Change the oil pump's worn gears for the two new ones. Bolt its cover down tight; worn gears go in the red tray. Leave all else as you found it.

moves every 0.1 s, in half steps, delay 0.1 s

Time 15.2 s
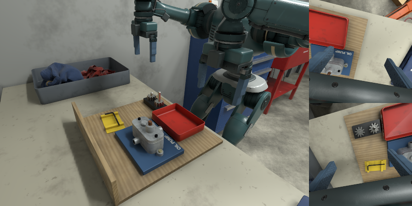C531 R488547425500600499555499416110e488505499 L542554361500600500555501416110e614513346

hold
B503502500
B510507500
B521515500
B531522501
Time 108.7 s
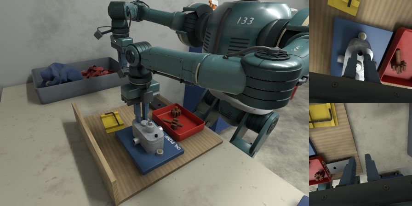C531 R465561432499600500444500583020e475512506 L487585373500600499583501556015e544527325

L479500500
L497500476
L515500467
L521500477
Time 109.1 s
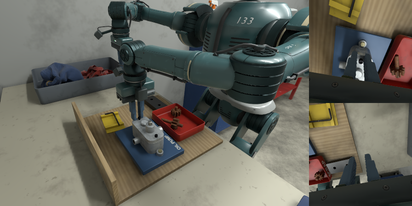C531 R465561433499600500444500583020e475512506 L485585374500600500583500555015e543527326

L521500500
L506500523
L486500534
L477500526
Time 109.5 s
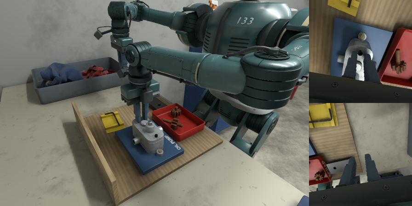C531 R465561432499600500444500583020e475512506 L488585372500600499583501556015e545527323

L478500502
L497500476
L515500467
L523500478
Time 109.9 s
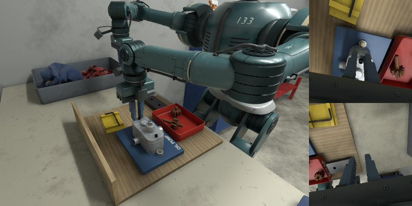C531 R465561433499600500444500583020e475512506 L485585374500600500583500555015e543527326

L522500498
L504500522
L484500534
L478500524
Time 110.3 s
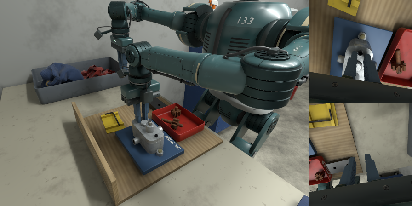C531 R465561432499600500444500583020e475512506 L488585372500600500583501556015e545527323

L481500501
L497500476
L515500467
L522500476
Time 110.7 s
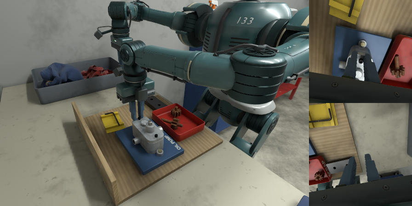C531 R465561432499600500444500583020e475512506 L485585374500600500583500555015e543527326

L521500500
L505500525
L485500535
L478500524
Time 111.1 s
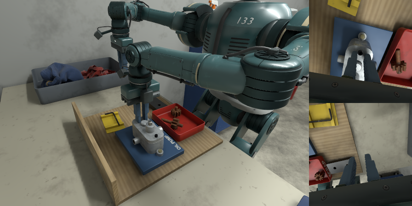C531 R465561432499600500444500583020e475512506 L488585372499600499583501556015e545527323

L478500502
L496500478
L515500467
L522500476
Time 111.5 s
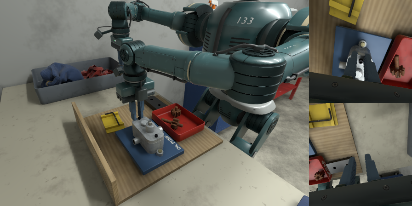C531 R465561433499600500444500583020e475512506 L486585373500600500583500555015e545527325

L521500500
L505500525
L486500534
L478500524
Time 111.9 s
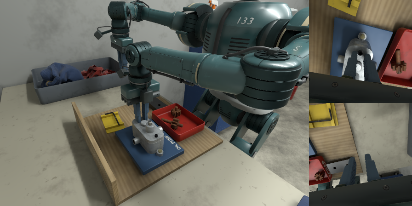C531 R465561432499600500444500583020e475512506 L487585373499600499583501556015e544527325

L478500502
L496500478
L515500467
L524500477
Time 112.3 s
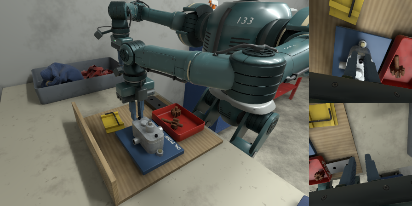C531 R465561433499600500444500583020e475512506 L486585373500600500583500555015e545527324

L521500500
L504500522
L485500535
L482500529
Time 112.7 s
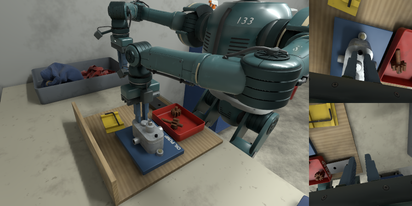C531 R465561432499600500444500583020e475512506 L488585372500600499583501556015e545527323

L490500510
L499500493
L507500483
L507500488
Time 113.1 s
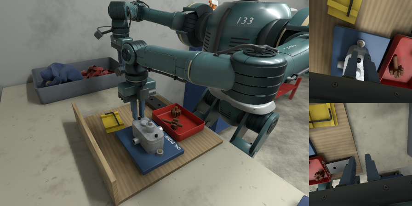C531 R465561432499600500444500583020e475512506 L486585375500600500583500556014e543527326

hold
hold
L507500492
L513500484
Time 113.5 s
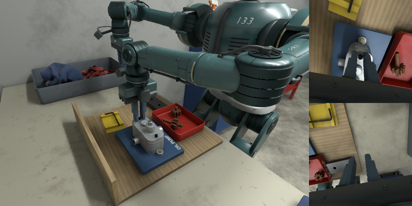C531 R465561432499600500444500583020e475512506 L487585373500600500583500556014e545527324

L515500490
L509500505
L495500522
L483500536
